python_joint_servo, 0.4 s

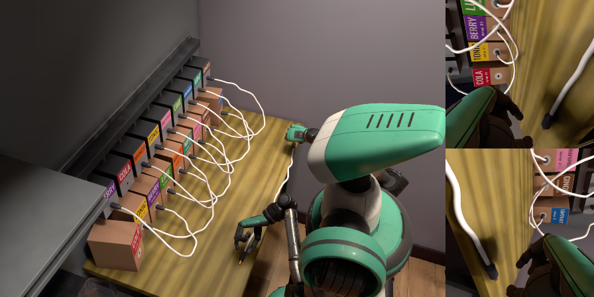R joints -36 16 50 112 33 -34 -53, 240 -653 58, 6 -74 -67, 100 8 0, 16, tips 15 25 125, 15 69 126, 6 44 74, -10 40 66, -21 39 59. L joints 14 -6 -70 95 -54 -115 28, 313 -20 60, 7 74 -67, -100 9 -1, 16, tips 15 -25 125, 15 -68 126, 6 -44 74, -10 -40 66, -21 -39 59. Torso joints 275. Base. Camera 156 761 1264, 21 -70 -68, -96 -29 0
right.servo_j([-0.634, 0.275, 0.868, 1.957, 0.573, -0.587, -0.931])
right.gripper.move(0.016)
right.move_thumb(0.015, 0.025, 0.125)
right.move_index(0.015, 0.069, 0.126)
right.move_middle(0.006, 0.044, 0.074)
right.move_ring(-0.010, 0.040, 0.066)
right.move_little(-0.021, 0.039, 0.059)
left.servo_j([0.241, -0.103, -1.218, 1.666, -0.951, -2.001, 0.486])
left.gripper.move(0.016)
left.move_thumb(0.015, -0.025, 0.125)
left.move_index(0.015, -0.068, 0.126)
left.move_middle(0.006, -0.044, 0.074)
left.move_ring(-0.010, -0.040, 0.066)
left.move_little(-0.021, -0.039, 0.059)
torso.move(0.275)
base.move(0.000, 0.000, 0.000)

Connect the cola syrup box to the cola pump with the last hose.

right.servo_j([-0.605, 0.283, 0.800, 1.825, 0.579, -0.467, -0.977])
right.move_thumb(0.016, 0.024, 0.124)
right.move_index(0.015, 0.068, 0.126)
right.move_little(-0.021, 0.039, 0.060)
left.servo_j([0.323, -0.058, -1.313, 1.547, -0.786, -1.984, 0.670])
left.move_thumb(0.015, -0.026, 0.125)
left.move_ring(-0.010, -0.041, 0.066)
